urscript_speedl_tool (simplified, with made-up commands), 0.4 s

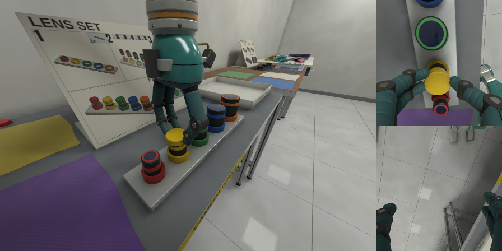R 382 -45 98, 0 100 1, -94 0 34, 126, tips 0 -75 146, 12 74 147, -12 74 147. L -17 135 195, 1 100 0, 66 0 -75, 31, tips 0 24 145, 12 -22 146, -12 -27 146. Base. Head 20 32. Camera 211, 0 53 85, 100 0 0

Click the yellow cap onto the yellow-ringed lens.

right: speedl(in_tool([0.000, 0.000, 0.000, 0.00, 0.00, 0.00]), a=5)
right: rq_move(0)
right: set_thumb([0.000, 0.000, 0.000])
right: set_index([0.000, 0.000, 0.000])
right: set_middle([0.000, 0.000, 0.000])
left: speedl(in_tool([0.000, 0.000, 0.006, 0.00, 0.00, 0.00]), a=5)
left: rq_move(222)
left: set_thumb([0.000, 0.000, 0.000])
left: set_index([0.000, 0.000, 0.000])
left: set_middle([0.000, 0.000, 0.000])
set_base([0.000, 0.000, 0.000])
set_head([0.00, 0.00])
